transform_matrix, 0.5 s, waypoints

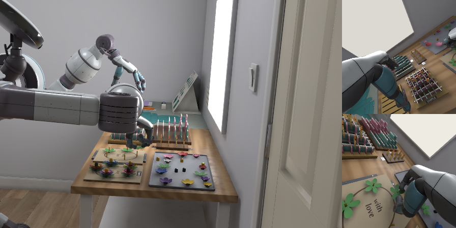R 607 267 45, 0 0 -100, 81 59 0, 12, tips 24 34 133, 26 79 135, 9 54 88. L 501 623 242, 0 0 -100, -100 0 0, 119, tips 21 14 152, 30 -130 154, 6 -130 154. Camera 742 -1548 538, -1 98 -18, 100 2 7
right matrix: -0.587 0.810 0.002 0.607 0.810 0.587 0.000 0.267 -0.001 0.001 -1.000 0.045; gripper: 0.012; thumb: 0.024 0.034 0.133; index: 0.026 0.079 0.135; middle: 0.009 0.054 0.088
left matrix: 0.000 -1.000 0.000 0.501 -1.000 0.000 0.000 0.623 0.000 0.000 -1.000 0.242; gripper: 0.119; thumb: 0.021 0.014 0.152; index: 0.030 -0.130 0.154; middle: 0.006 -0.130 0.154

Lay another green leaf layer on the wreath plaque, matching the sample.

right matrix: -0.582 0.813 0.000 0.606 0.813 0.582 -0.003 0.267 -0.003 -0.002 -1.000 0.040; gripper: 0.011; index: 0.026 0.078 0.134; middle: 0.009 0.054 0.089
